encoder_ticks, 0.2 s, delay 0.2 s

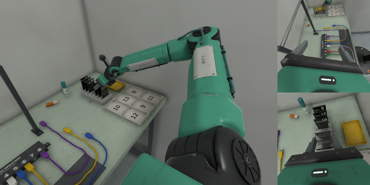R joints -51 107 29 94 -102 26 30, 662 -569 104, 68 0 -73, 0 -100 0, 53. L joints 68 35 -42 99 101 -79 135, 614 82 314, 9 -80 -60, -96 9 -26, 110. Torso joints 594. Camera 101 -76 580, 42 -68 -59, -85 -53 0
1473,3269,2378,3122,893,2347,2386,53,2827,2450,1574,3172,3198,1149,3582,110,594

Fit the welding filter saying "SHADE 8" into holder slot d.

1492,3264,2378,3127,904,2364,2370,46,2827,2450,1574,3172,3198,1149,3582,110,594
